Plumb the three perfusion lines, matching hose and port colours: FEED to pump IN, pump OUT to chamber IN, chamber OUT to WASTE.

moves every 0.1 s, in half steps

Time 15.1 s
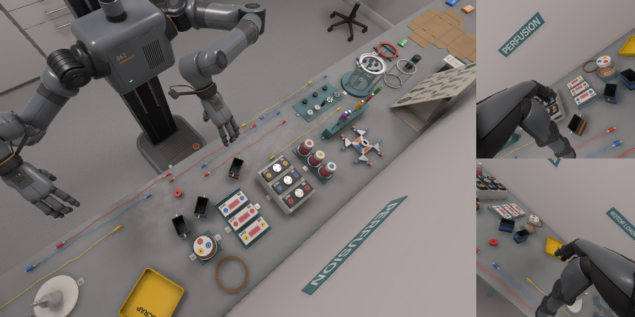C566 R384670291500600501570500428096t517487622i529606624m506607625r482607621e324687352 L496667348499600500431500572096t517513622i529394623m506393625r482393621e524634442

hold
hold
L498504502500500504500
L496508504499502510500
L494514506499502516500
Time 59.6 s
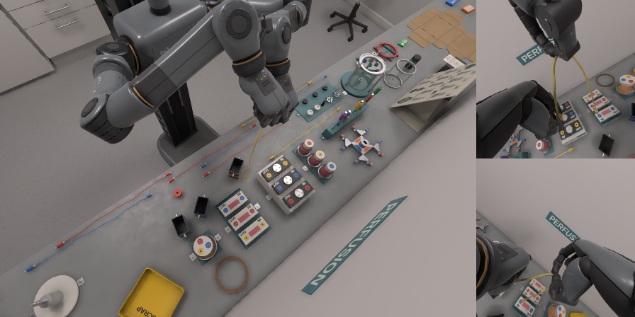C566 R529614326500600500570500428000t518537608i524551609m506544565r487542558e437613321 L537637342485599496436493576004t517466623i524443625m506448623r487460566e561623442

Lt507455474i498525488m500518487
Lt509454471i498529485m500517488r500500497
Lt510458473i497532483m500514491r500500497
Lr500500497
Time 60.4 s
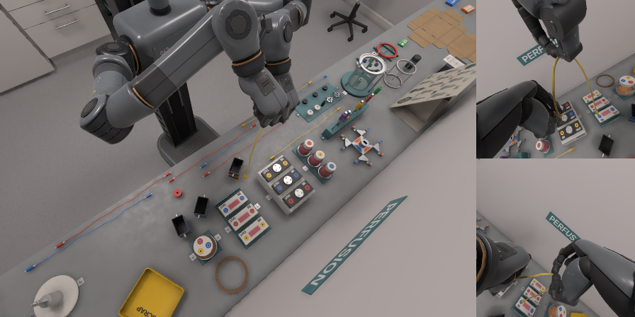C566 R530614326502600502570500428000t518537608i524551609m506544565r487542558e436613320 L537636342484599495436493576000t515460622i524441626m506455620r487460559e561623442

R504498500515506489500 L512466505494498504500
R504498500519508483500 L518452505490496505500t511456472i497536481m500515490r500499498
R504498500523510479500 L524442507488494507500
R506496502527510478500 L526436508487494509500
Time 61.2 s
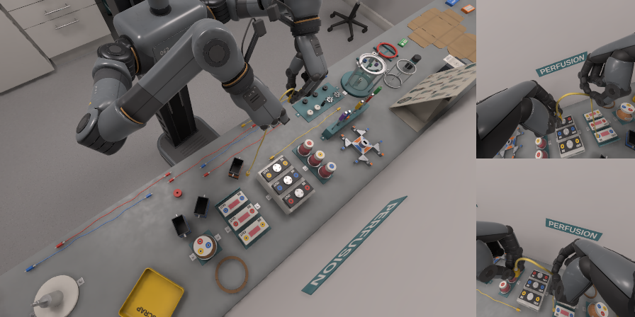C566 R533612328533588534559509420000t518537608i524551609m506544565r487542558e430622317 L546610344474594476431499572000t515461622i524442626m506456620r486458556e561617447

R508498502525512483500 L508444492490496507500
R508498502521510487500 L503454490490496505500
R508498502514508493500 L499468490492496504500
R506498502508504496500 L498480494t512455471i497538480r500499500
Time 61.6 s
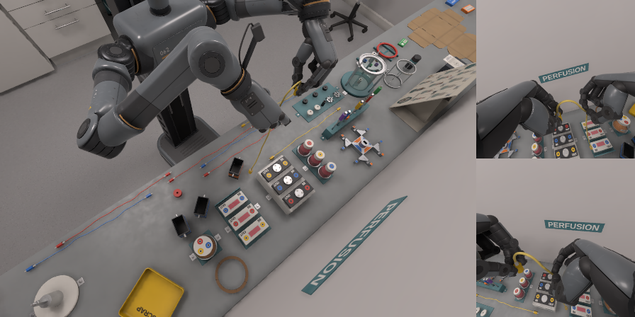C566 R535612329543579543554516418000t518537608i524551609m506544565r487542558e429625316 L547601341471591470429501570000t515461622i524442626m506456620r486458556e560614445

R504498502504502498500 L500492498498500500500
hold
hold
hold
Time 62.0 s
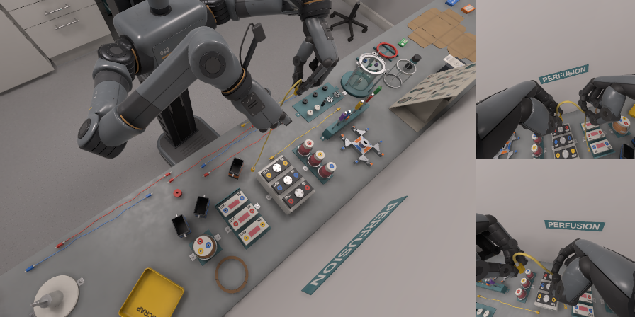C566 R536612329543579544554516417000t518537608i524551609m506544565r487542558e429626316 L547600341472591470429501570000t515461623i524442627m506457620r486457556e560613444

hold
Lt512453470i497538479m500516489
Rt500498500i501504500m500500502r500500502
Rt499488501i501516501m500500506r500499505
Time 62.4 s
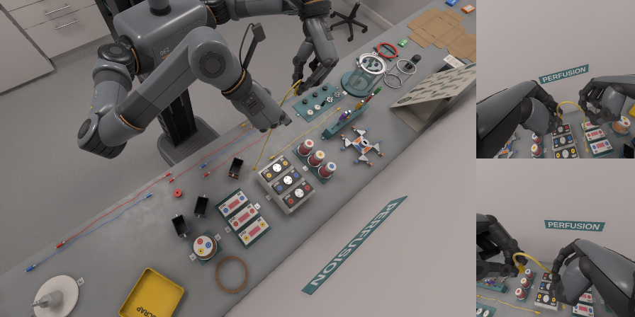C566 R536612329543579544554516417000t518537608i524552609m506544566r487542559e429626316 L547600341472591470429501570000t515461623i524442627m506457621r486457556e560614444

Rt499481501i502523500m500501507r500498508 Li497539478m500516488
Rt500483500i502519500m500500506
Rm500500504
hold
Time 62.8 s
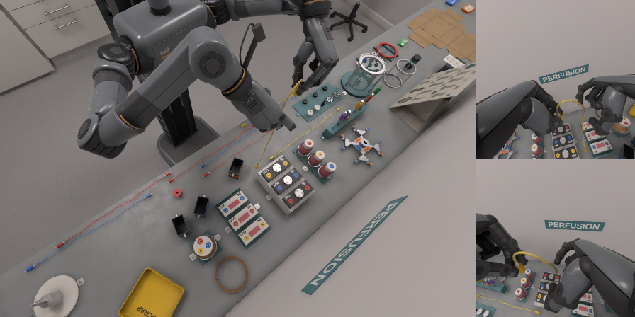C566 R536612329543579544554516417024t517519608i526574609m506544574r487540566e429626316 L547600341472591470429501570000t515461623i524443627m506457621r486457556e560614444

hold
Rm500500501
R498498500
R492496494
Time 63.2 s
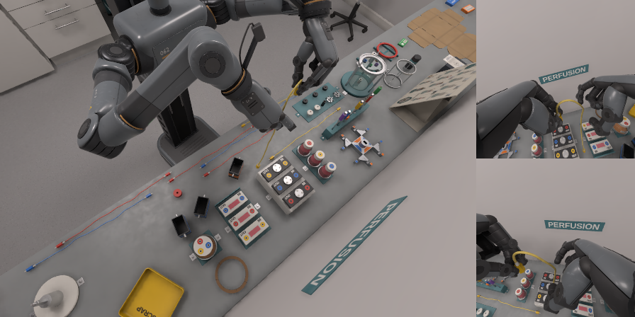C566 R535611329543579544554516418025t517518608i526575609m506544575r487540566e429626316 L547600341472591470429501570000t515461623i524442627m506457621r486457556e560614444

R481490481
R466484466e470494496
R453478453e458488497
R449476449e464494498
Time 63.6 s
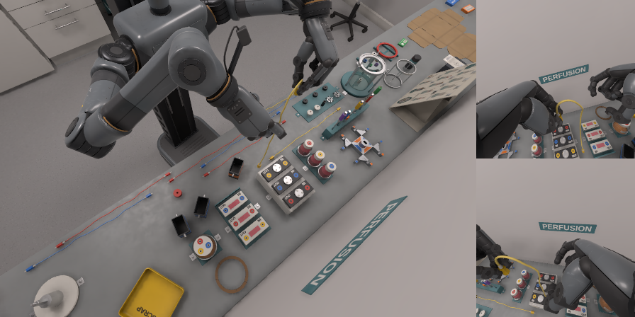C566 R527608320543579544554516417025t517518608i526575609m506544575r487540566e423624315 L547601341472591470429501570000t515461623i524442627m506457621r486457556e560613445

R458480459e478498499 L498498500t513453470i497540478
R475488474e482492501
R491494489e490494501
Re500498500
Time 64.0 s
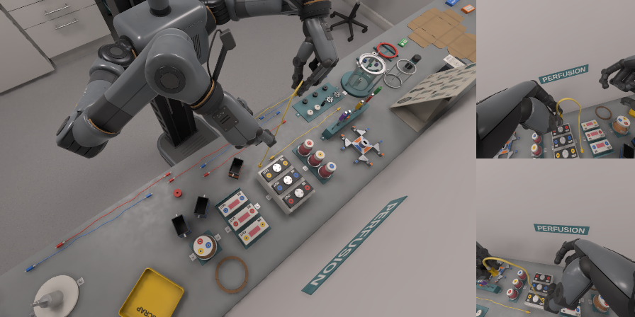C566 R523605315543579544554516417025t517518608i526575609m506544575r487540566e418624315 L547600341472591470429501570000t517460623i525440627m506463618r486457556e559614444

Lt511455471i497543477m500511491
hold
hold
hold
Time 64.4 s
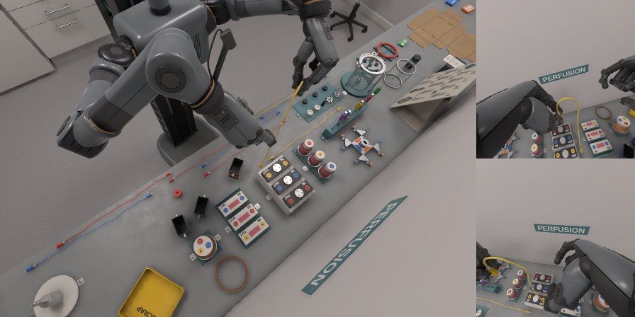C566 R523605315543579544554516417025t517518608i526575609m506544575r487540566e419624315 L547600341472591470429501570000t518459623i525440627m506467614r486457556e560613444

Rt500499500i500501501 Lt510456472i497544476m500505496
Rt500496506i500507508m500501509
Rt499486514i501518515m500509530
Rt499475514i502523513m500537545
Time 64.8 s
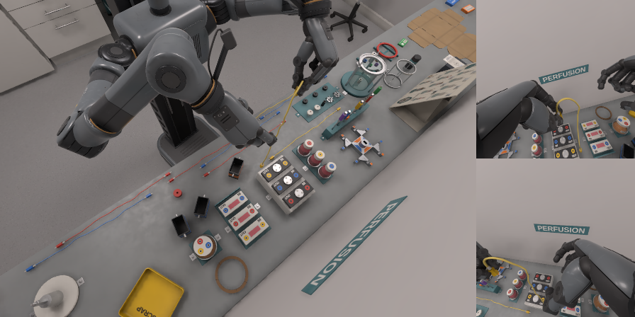C566 R523605316543579544554516417041t517510618i527588622m506547595r487540566e419624315 L547600341472591470429501570000t518459623i525440627m506467614r486457556e560613444

Rt500474507i502522505m500560538
Rm500549519
Ri501507499m500529503
Rm500512500 Lt511456472
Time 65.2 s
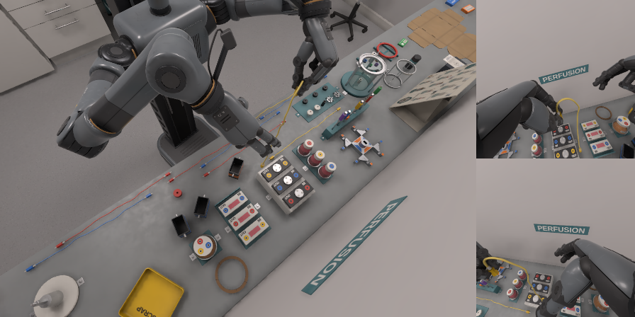C566 R523605316543579544554516417096t517488622i529606623m506603624r487540566e419624315 L547600341472591470429501570000t518460623i525440627m506467614r486457556e560613444

Ri500501500m500506500 Lt512456472
Lt511457472
Lt510456472
hold
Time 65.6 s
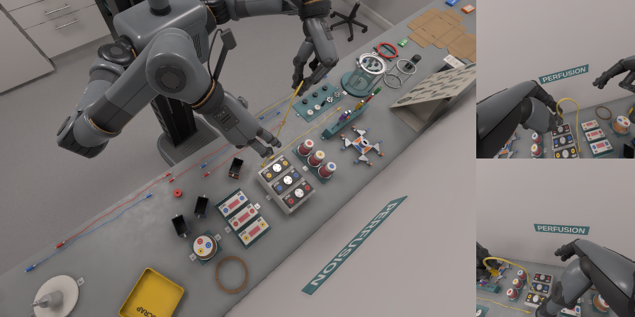C566 R523605316543579544554516417096t517488622i529607623m506607625r487540566e419624315 L547600341472591470429501570000t518460623i525440627m506468614r486457556e560613444

R498504502498500502500t500512502i500495502m500495500
R498512502498498502500t500518502i499490501m500489500
R498526502498498502500t500518501i499489501m500488500
R498544504496496502500t500513500i499489500m500488500
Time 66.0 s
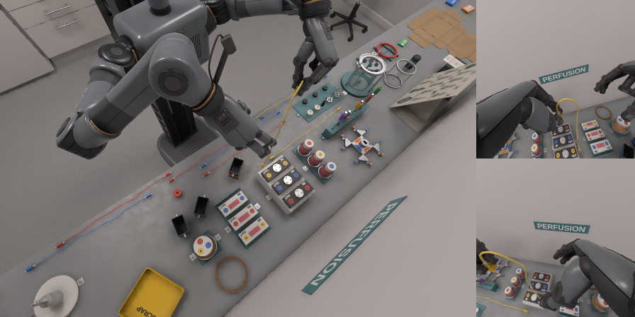C566 R522610316542580543555516418074t517505623i528595625m506596625r487540566e418625315 L547600341472591470429501570000t517460623i525440627m506468614r486457556e560613444

R496560504494496502500t500513500i499489500m500488500
R494572506492496504500t500515500i499488500m500488500
R494578508492494504500t500509500i499489500m500488500 Li497545475
R496578508492494504500t500505500i499489500m500488500
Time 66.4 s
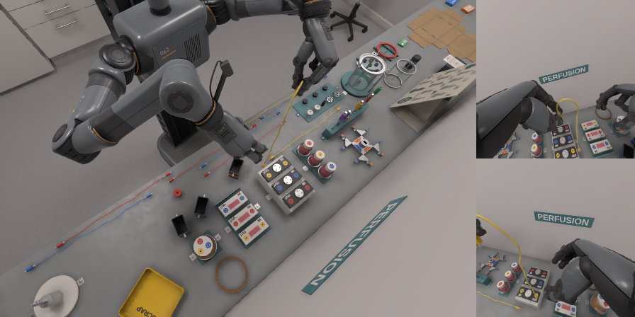C566 R521626317538583540558512419046t517519623i527581625m506581625r487540566e411632314 L547600341471591470429501570000t517460623i525440627m506468614r486457556e560613444

R496578508492494504500t500502500i499488500m500488500
R496580508492494504500i500495500m500495500 Lt510457473
R494580506492494506500t500502500i500495500m500496500
R496578506492494506500t500499500i500499500m500499500
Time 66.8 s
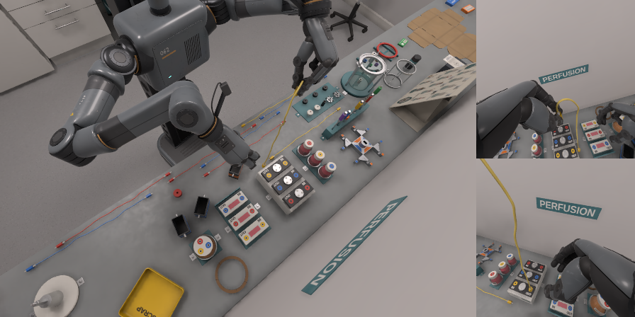C566 R520644319534587536561509421036t517520623i526573625m506573625r487540566e405638315 L547600341471591470429501570000t517460623i525440627m506468614r486457556e560613444

R498578504494494504500t500508499i499494499m500495499r500500499
R502580500494494504500t500501500i500499500m500499500r500500501e484522503
R504580498492494504500t500506499i500496499m500497499r500501500e488520503 Le500498502
R506578494492494504500t500498500i500502500m500501500r500500501
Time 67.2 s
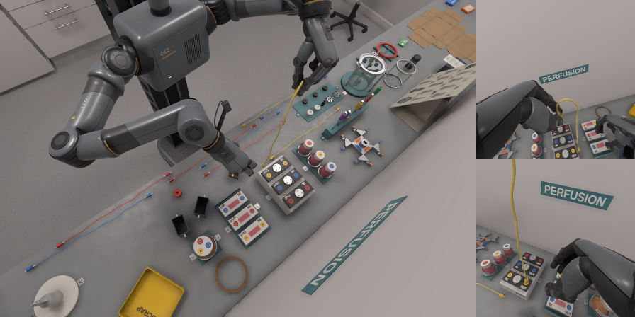C566 R520661318530590532565506424028t517525623i526569624m506570624r487540566e402643316 L547600341471591470429501570000t517460623i525440627m506468614r486457556e559614444

R508578494492494504500
R508580494492496504500
R506578496492496504500
R502580500492494504500
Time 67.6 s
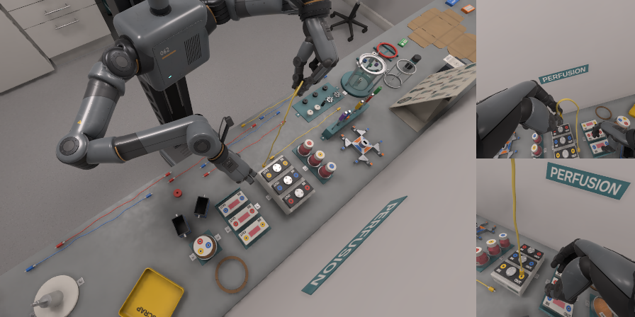C566 R521679317526592528568503426032t517522623i526571624m506571624r487540567e402650316 L547600341472591470429501570000t517460623i525440627m506468614r486457556e559613445

R496578508492494504500
R487574513492494504500
R481570519492496504500
R477560523494496502500e479514509
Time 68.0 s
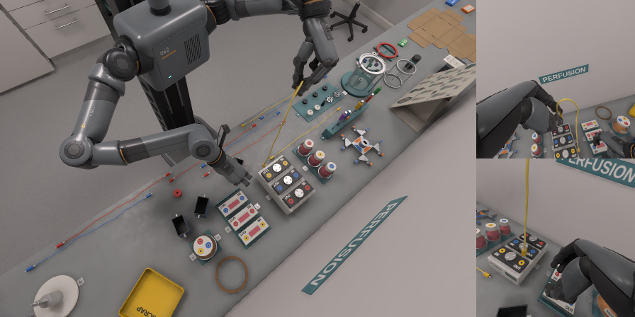C566 R518695321522595523570501429032t517522623i526571624m506571624r487540567e399656318 L547600341472591470429501570000t517460623i525440627m506468614r486457556e559613445

R479546523496496502500
R483532515
R491518510 Lt509458474
R496506504498500500500
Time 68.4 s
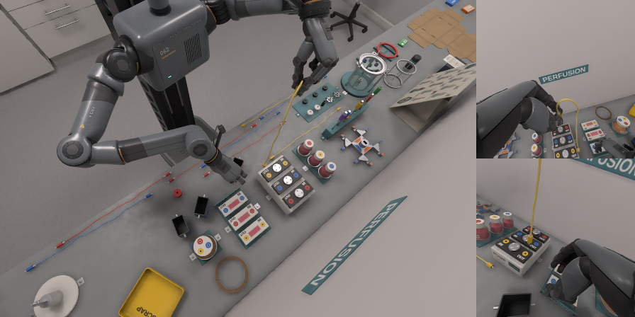C566 R515701324522595522571500430032t517522623i526571624m506571624r487540567e396658319 L547600341472591470429501570000t517460623i525440627m506468614r486457556e560613445

hold
hold
hold
R514498501502502500500
R532496502504506498500
